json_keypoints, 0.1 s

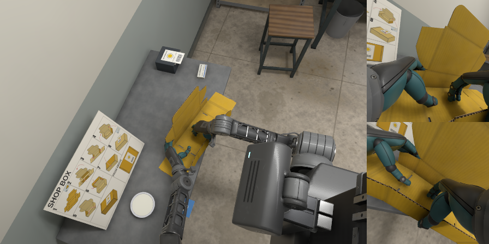R 432 -328 821, -9 3 -100, 96 -27 -10, 71, tips 15 4 125, 21 89 125, 4 91 125, -13 86 122. L 519 -261 842, -7 -87 -49, -94 22 -26, 70, tips 15 -5 125, 19 -90 126, 4 -90 126, -12 -93 121. Base. Camera 273 132 1973, 22 -40 -89, -94 -34 -8
{"right": {"points": [442.9, -331.6, 940.7, 388.4, -315.8, 825.6, 475.5, -340.0, 816.9], "thumb": [14.9, 4.3, 124.8], "index": [20.8, 89.5, 125.5], "middle": [4.0, 90.8, 124.8], "ring": [-12.5, 85.7, 121.8]}, "left": {"points": [527.2, -156.7, 900.5, 476.9, -251.2, 830.0, 561.4, -270.9, 853.5], "thumb": [14.7, -5.1, 124.5], "index": [19.2, -90.1, 125.7], "middle": [4.0, -89.7, 125.6], "ring": [-11.9, -92.8, 120.9]}, "base": [0.0, 0.0, 0.000]}

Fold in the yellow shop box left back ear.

{"right": {"points": [441.5, -331.6, 930.7, 390.6, -316.6, 816.7, 462.4, -336.6, 806.8], "thumb": [14.9, 9.3, 124.8], "index": [20.8, 83.5, 125.5], "middle": [4.0, 87.8, 124.8], "ring": [-12.5, 83.7, 121.8]}, "left": {"points": [508.5, -162.3, 904.1, 473.3, -251.2, 818.6, 554.7, -270.1, 852.2], "thumb": [14.7, -3.6, 124.5], "index": [20.6, -88.2, 125.6], "middle": [4.1, -90.0, 125.8], "ring": [-12.8, -92.6, 121.7]}}
